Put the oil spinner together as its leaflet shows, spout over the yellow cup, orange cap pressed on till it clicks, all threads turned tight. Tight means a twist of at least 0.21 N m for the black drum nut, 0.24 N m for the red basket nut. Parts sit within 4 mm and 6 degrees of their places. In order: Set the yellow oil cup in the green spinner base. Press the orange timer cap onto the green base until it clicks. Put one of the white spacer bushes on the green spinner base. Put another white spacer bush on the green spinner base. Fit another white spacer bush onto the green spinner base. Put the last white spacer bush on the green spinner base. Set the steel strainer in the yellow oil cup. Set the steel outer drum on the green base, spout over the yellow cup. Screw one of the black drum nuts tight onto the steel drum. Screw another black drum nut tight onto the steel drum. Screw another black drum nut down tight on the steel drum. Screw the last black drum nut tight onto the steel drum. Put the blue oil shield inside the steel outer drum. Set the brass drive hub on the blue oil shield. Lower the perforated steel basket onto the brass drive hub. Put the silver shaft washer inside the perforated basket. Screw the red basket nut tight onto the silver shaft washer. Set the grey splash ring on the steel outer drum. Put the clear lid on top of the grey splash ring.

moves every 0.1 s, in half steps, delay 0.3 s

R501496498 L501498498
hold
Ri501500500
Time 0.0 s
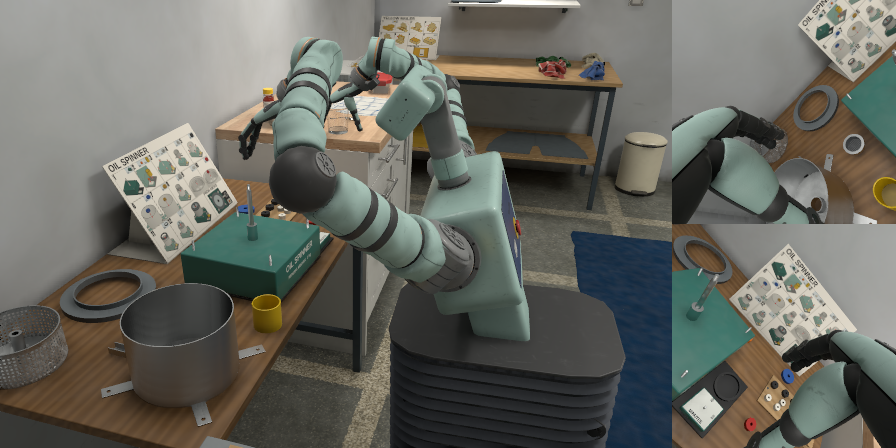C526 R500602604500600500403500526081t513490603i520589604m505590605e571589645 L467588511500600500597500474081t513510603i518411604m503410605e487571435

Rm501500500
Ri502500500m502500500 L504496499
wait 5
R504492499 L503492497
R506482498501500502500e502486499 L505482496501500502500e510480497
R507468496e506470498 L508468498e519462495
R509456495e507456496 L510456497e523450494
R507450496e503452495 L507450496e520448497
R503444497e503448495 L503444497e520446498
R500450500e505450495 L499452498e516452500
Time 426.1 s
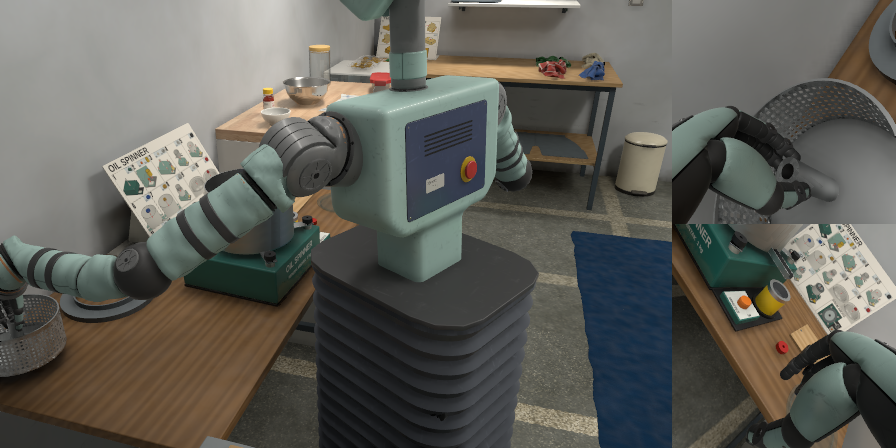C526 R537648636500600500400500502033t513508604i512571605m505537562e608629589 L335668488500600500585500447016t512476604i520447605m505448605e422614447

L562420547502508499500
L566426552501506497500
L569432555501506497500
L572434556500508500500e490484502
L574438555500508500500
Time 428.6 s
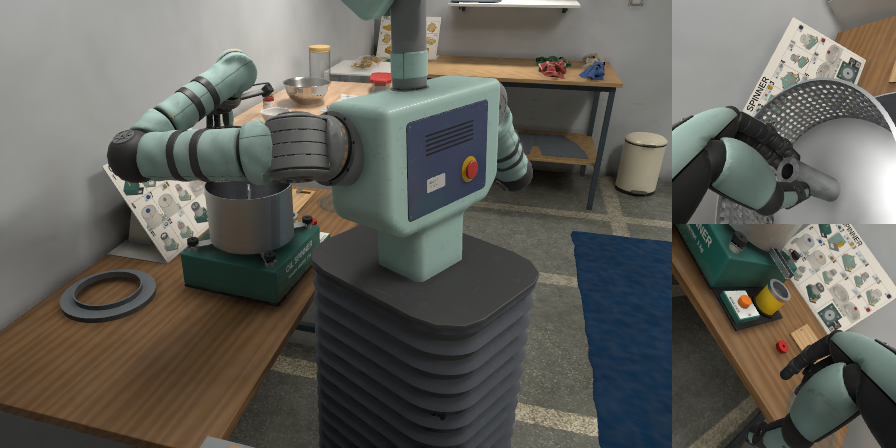C526 R537648636500600500400500502033t513508604i512571605m505537562e608629589 L434600568499600500569501428016t512476604i519447605m505448605e410581494

L504522498
L500504496
hold
hold
hold
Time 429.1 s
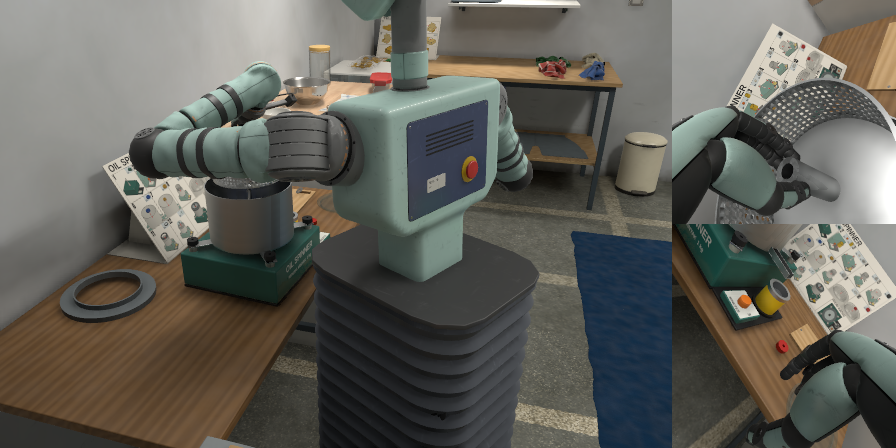C526 R537648636499600500400499502033t513508604i512571605m505537562e608629589 L443608576500600500569500427016t512476604i519447605m505448605e414585503

hold
hold
L498496494
hold
hold
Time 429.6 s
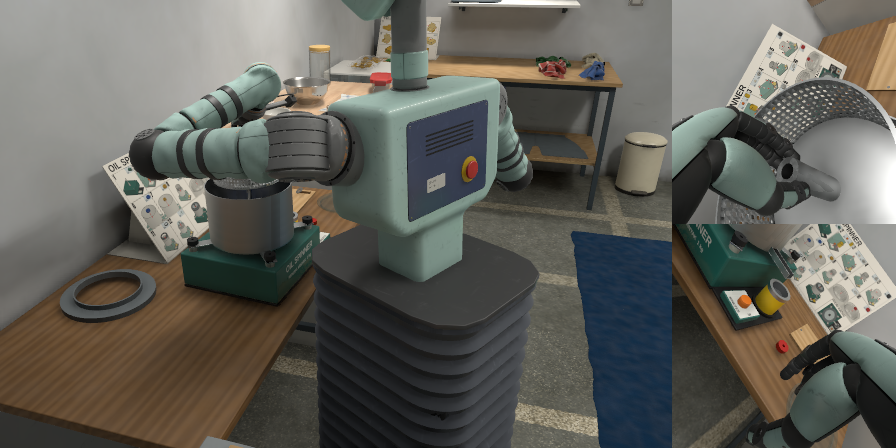C526 R538648636499600500400499502033t513508604i512571605m505537562e608629589 L444608576500600500569500427016t512476604i519447605m505448605e414585503

hold
L502502495503500503500
L502510495505500507500
L500516496
L500520496e505528496
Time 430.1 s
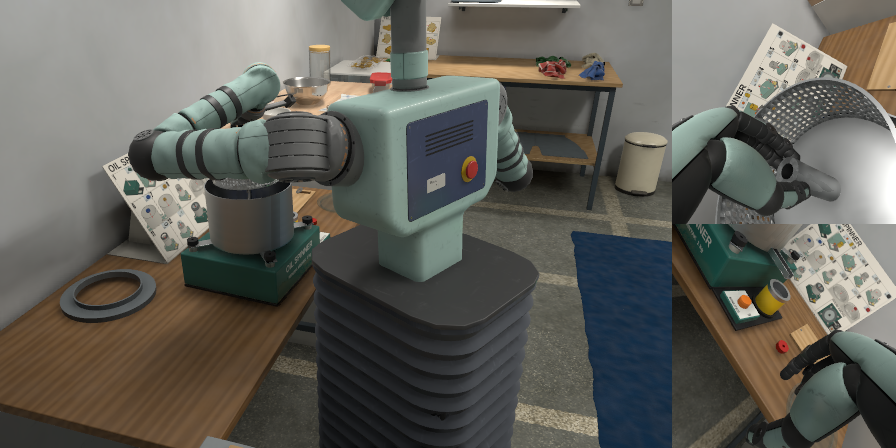C526 R537648636499600500400499502033t513508604i512571605m505537562e608629589 L443608576500600500569500427016t512476604i519447605m505448605e414585503

L500522496
L501522497
L501522497
L501526497
L500540496
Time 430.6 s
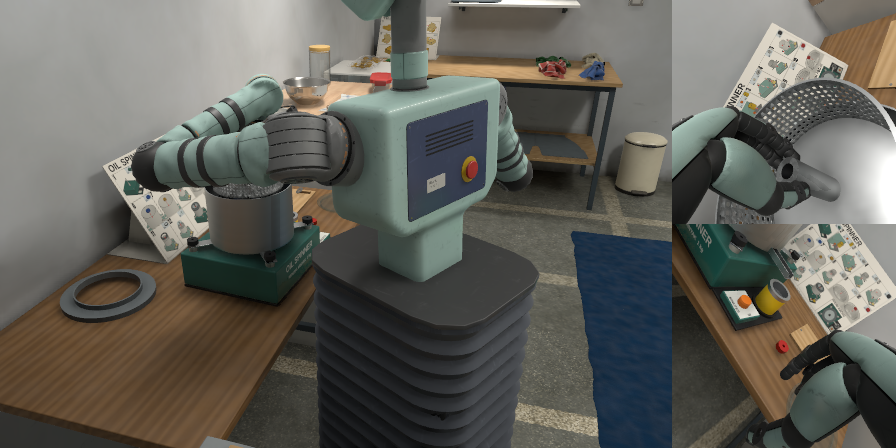C526 R537648636499600500400499502033t513508604i512571605m505537562e608629589 L443613575497600502569503427016t512476604i519447605m505448605e415591501

L500552496
L501552497
L501542497
L500528496
L500518496
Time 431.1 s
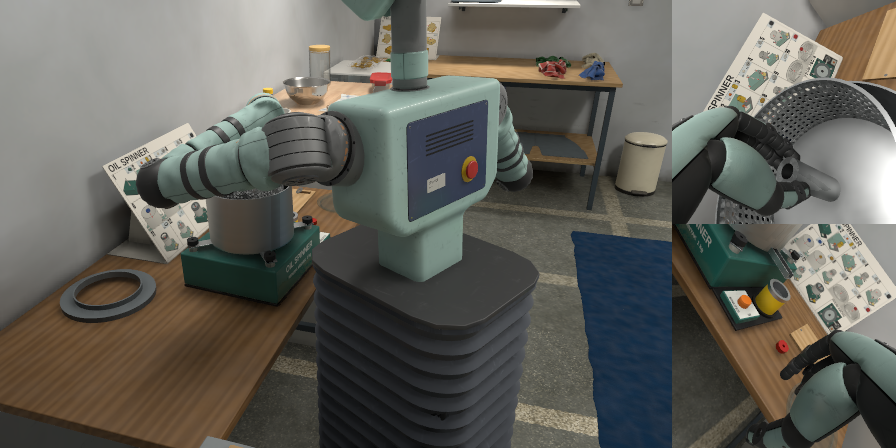C526 R538648636499600500400499502033t513508604i512571605m505537562e608629589 L443625575497600502569503427016t512476604i519447605m505448605e417599499

L501506497
hold
hold
L501498497t501487496i499508497m500506497
Lt500496499i500503499m500502499
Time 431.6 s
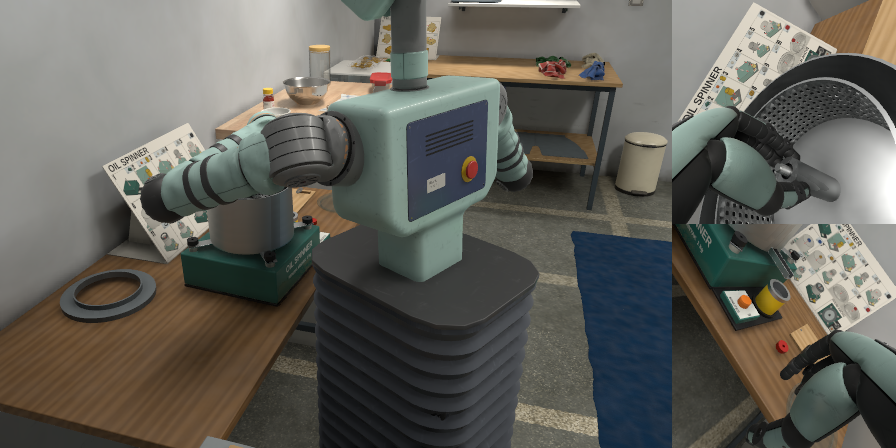C526 R537648636499600500400499502033t513508604i512571605m505537562e608629589 L443633575497600502569503427016t512476604i519447605m505448605e418604497

Lt500501500i500499500m500499500
Lt500501500i500499500m500499500
Lt500502500i499498500m500498500
Lt500502500i499498500m500498500
Lt500505500i500495500m500493500
Lt501504500
Lt501502500
Lm500499500
hold
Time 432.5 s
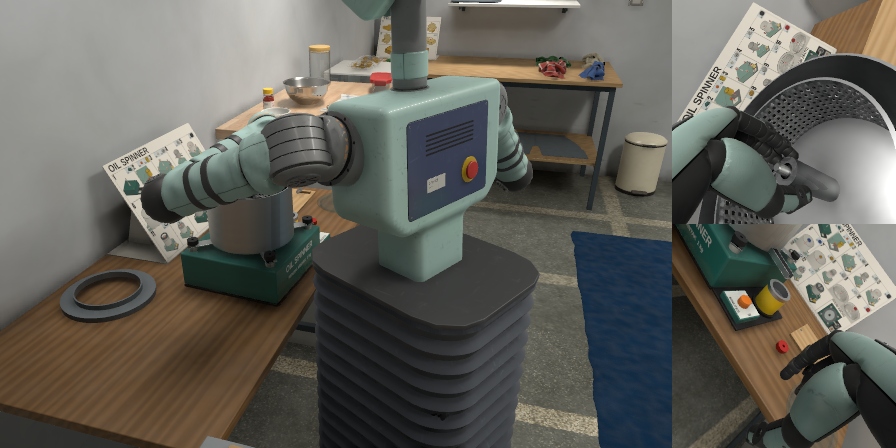C526 R537648636499600500400499502033t513508604i512571605m505537562e608629589 L443634575497600502569503427022t512479604i519444605m505445605e418604497

hold
hold
Rt500496501i500505501
Rt500489500i500512500
Rt500484499i501516499
Rt500486498i501513498
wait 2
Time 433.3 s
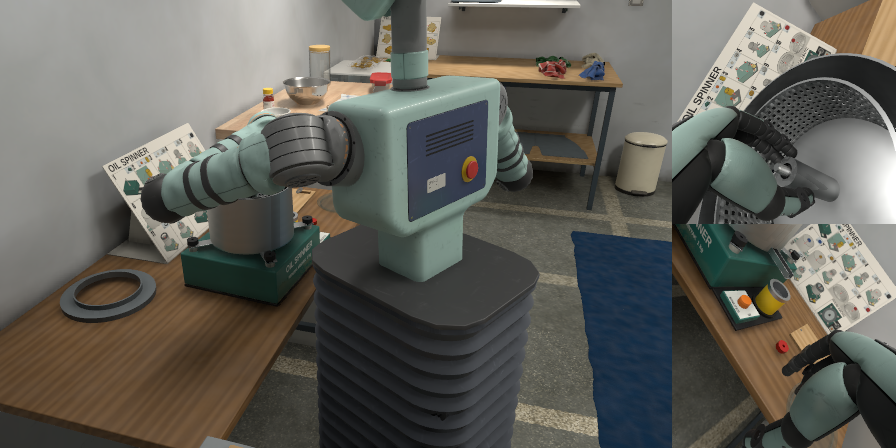C526 R538648636499600500400499502044t513501605i512579606m505537562e608629589 L444634575497600502569503427029t513482604i520440605m505440605e418604497

hold
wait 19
R499476498504508498500t500508500i500495501e500496504 L498476494
R500454500507518497500t500512496i499490498e506488508 L491454489500502500500
R503436503509526496500t500515490i500488493e513476516 L471448469500512500500
R508426509513530494500t500513488i500490489e517466525 L452450449499524498500e468480427
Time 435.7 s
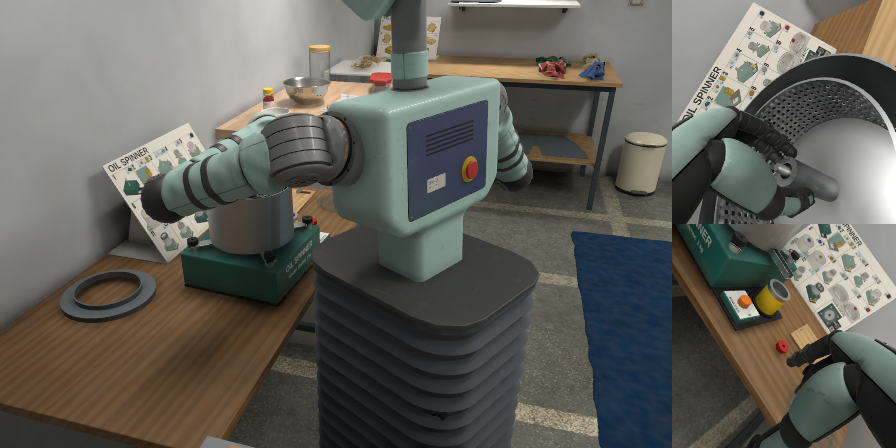C526 R538648636499600500400499502060t513490603i513589604m505537562e608629589 L443634575497600502569503427029t513482604i520440605m505440605e418604497

R514430522513532494500t501512491i501491488e514462529 L438462431499530498500
R522444536512532493500t500504495i500491493e510466528 L428476424499532498500
R529472553511534491500t500502498i500497496 L426486423499532498500
R531500563511534491500t500502499i500498499 L425496426499532498500
R520518566513534490500t500503499i500498499 L425508428498534501500
